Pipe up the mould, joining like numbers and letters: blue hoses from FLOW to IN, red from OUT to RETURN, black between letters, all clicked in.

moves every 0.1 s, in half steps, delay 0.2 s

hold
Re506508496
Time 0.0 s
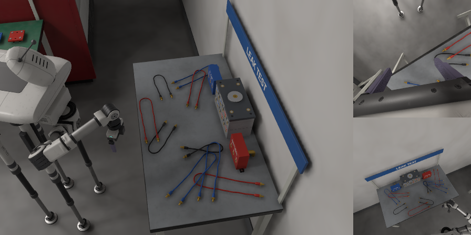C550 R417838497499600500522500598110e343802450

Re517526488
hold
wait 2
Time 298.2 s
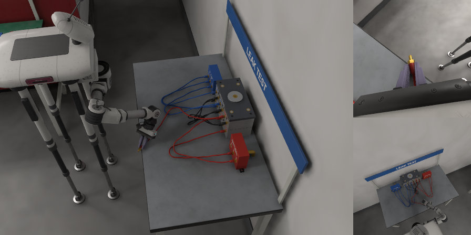C550 R437902532465576446416501555014e387815525

R500492504
R505466509
R517436506500492500500
R535418497500482500500
R554422484500468500500e492476507
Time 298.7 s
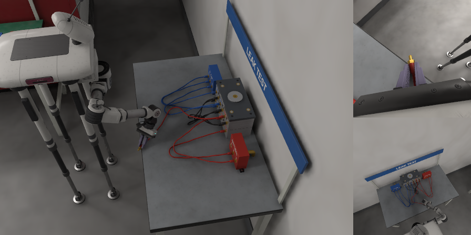C550 R438897533465577446416500554014e386811526

R570442470500456500500e488504497
R577458460500450500500e491500500
R580464459500448500500e493486505
R582468464500446500500e494504499
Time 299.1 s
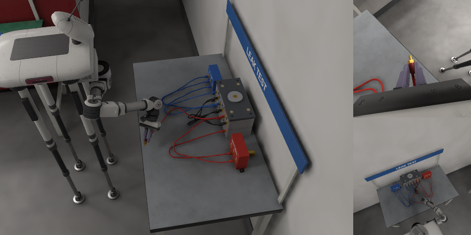C550 R450883529480577439405500530014e384808527

R582474469498446499500e492530489
R583480471498446499500e494528490
R584484474498446499500e495512496
R586488479500446500500
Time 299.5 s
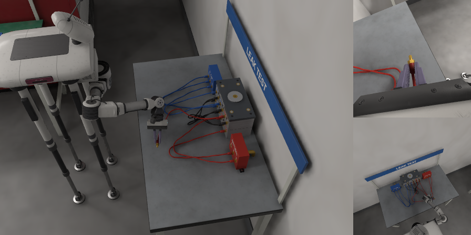C550 R468876522505577436400499491014e383811526

R587492482500446500500
R586494484501446498500
R585494486501446498500
R583496489499446497500
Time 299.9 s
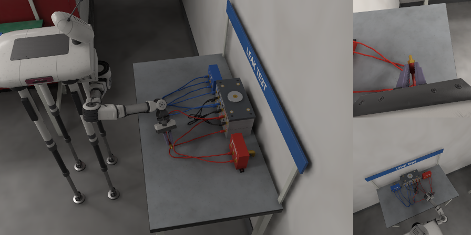C550 R487874517529577443412499453014e384813525

R583498494499446497500
R582502500499448497500
R580506505499448497500
R577510511497446496500
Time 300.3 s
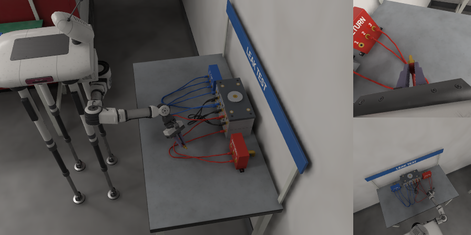C550 R505873515549577459437499423014e387819524

R575510514498446495500
R576512517500446496500
R575514519500448496500
R577518520500450496500
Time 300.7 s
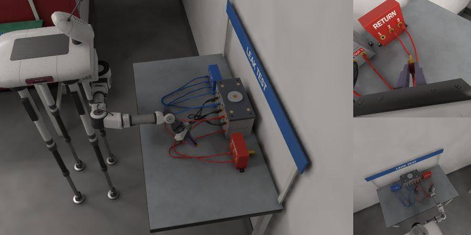C550 R521874518564575480471499404014e395827524

R583526518500454496500
R583534518500462496500
R574540516499476497500
R565542512498488499500
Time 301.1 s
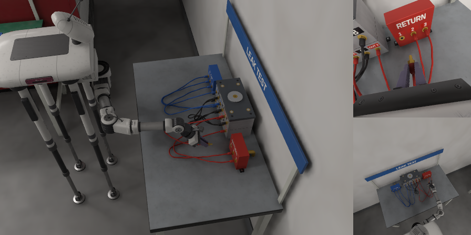C550 R539879522568573505507500400014e410839527

R557540510
R549536508
R541530507
R527522504
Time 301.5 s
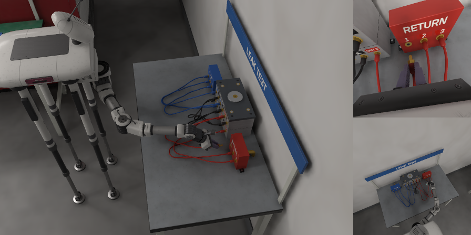C550 R552888524568572510515500401014e424845534

R513510502
hold
hold
hold
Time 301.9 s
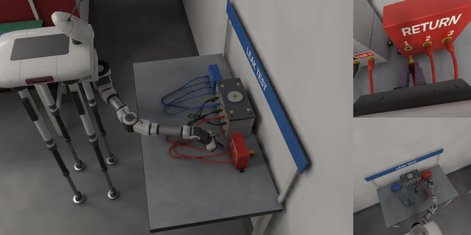C550 R557891525568572510515499401014e428846537

hold
R499498497
hold
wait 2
R509498504
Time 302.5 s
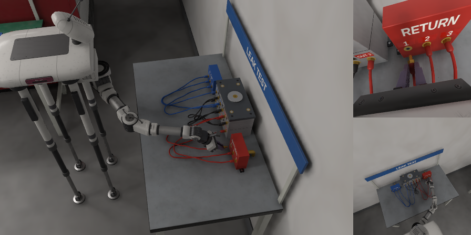C550 R557891525568572510515499401014e428846537

R516496508
R519498507
R516498503
R514500503
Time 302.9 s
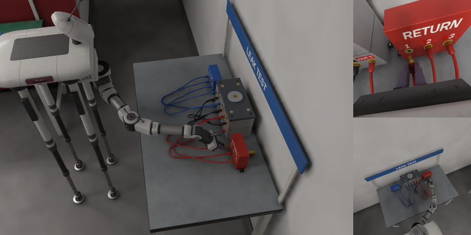C550 R560891526568572510515499401014e431846539

R516500503
R514500503
R512500503
R508500502501500498500
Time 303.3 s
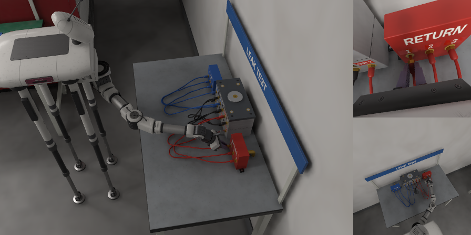C550 R563891526568572510515499401014e435846542

hold
hold
R516500503
R529500505
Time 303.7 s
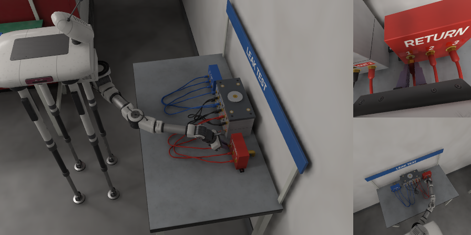C550 R563891526568572510515500401014e436846543

R533500505
R535502506
R533502505
R524502505
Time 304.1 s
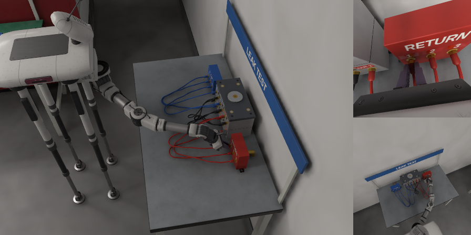C550 R566890527567574511516500401014e441846548

R514502503
R504502502
R500502500
R497502501
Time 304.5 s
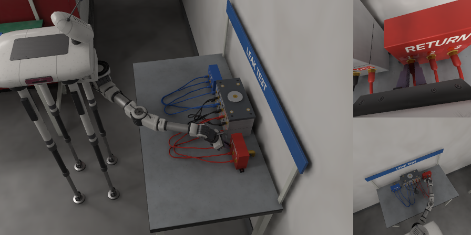C550 R566890527567573510515500401014e439846546

R497502501
hold
hold
R500500500500500500500
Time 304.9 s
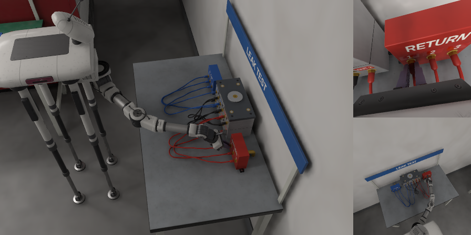C550 R566890527569572510515499401014e438846545

hold
hold
hold
R500500500
hold
hold
hold
R500500500500500500515
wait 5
